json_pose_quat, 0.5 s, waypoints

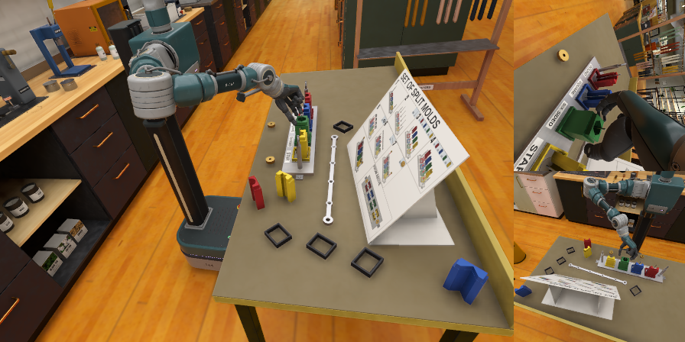R 524 -113 970, 48 -8 -88, 3 100 -7, 62, tips 15 8 124, 24 85 125, 7 85 125, -10 40 65, -22 40 58. Base. Camera 674 -1013 1481, -27 73 -62, 96 23 -14
{"arm": {"position": [0.524, -0.113, 0.970], "rotation": [0.246, 0.005, 0.969, -0.039], "gripper": 0.062, "thumb": [0.015, 0.008, 0.124], "index": [0.024, 0.085, 0.125], "middle": [0.007, 0.085, 0.125], "ring": [-0.010, 0.040, 0.065], "little": [-0.022, 0.040, 0.058]}, "base": [0.000, 0.000, 0.000]}

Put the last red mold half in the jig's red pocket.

{"arm": {"position": [0.494, -0.184, 1.010], "rotation": [0.174, 0.331, 0.926, -0.062], "gripper": 0.063, "thumb": [0.015, 0.007, 0.124], "middle": [0.006, 0.086, 0.125], "ring": [-0.010, 0.041, 0.066], "little": [-0.022, 0.040, 0.059]}}
